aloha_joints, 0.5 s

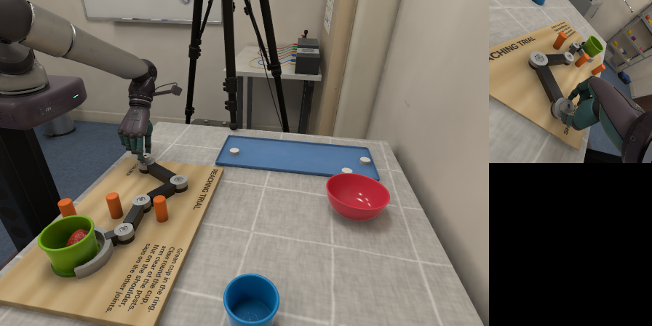R joints 41 70 67 118 84 -95 -22, 437 -42 67, -1 0 -100, 9 -100 0, 20, tips 14 23 125, 16 71 125, 6 45 70, -10 41 63, -21 40 56. Torso joints 645. Base. Camera 844 -728 498, -14 84 -52, 98 17 1
[0.721, 1.221, 1.163, 2.053, 1.465, -1.655, -0.384, 0.20, 0.014, 0.023, 0.125, 0.016, 0.071, 0.125, 0.006, 0.045, 0.070, -0.010, 0.041, 0.063, -0.021, 0.040, 0.056, 0.645, 0.000, 0.000, 0.000]

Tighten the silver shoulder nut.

[0.722, 1.221, 1.162, 2.053, 1.466, -1.655, -0.384, 0.00, 0.003, 0.038, 0.124, 0.029, 0.056, 0.123, 0.006, 0.045, 0.069, -0.010, 0.041, 0.063, -0.021, 0.040, 0.056, 0.645, 0.000, 0.000, 0.000]
